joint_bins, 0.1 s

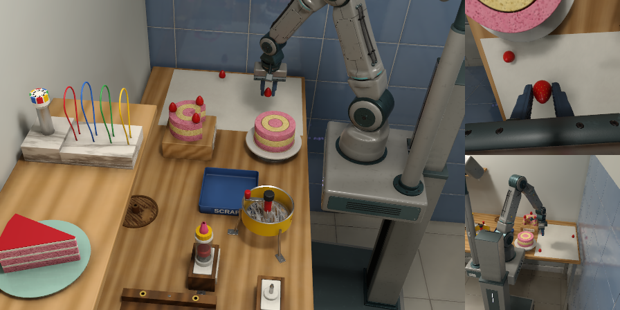R joints 22 19 -11 128 -6 28 56, 390 -232 985, 2 -15 -99, 99 12 0, 28. Torso joints 582. Base. Camera 295 1381 2095, 10 -74 -66, -99 -16 3

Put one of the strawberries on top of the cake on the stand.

115 120 127 135 124 131 143 63 128 128 128 128
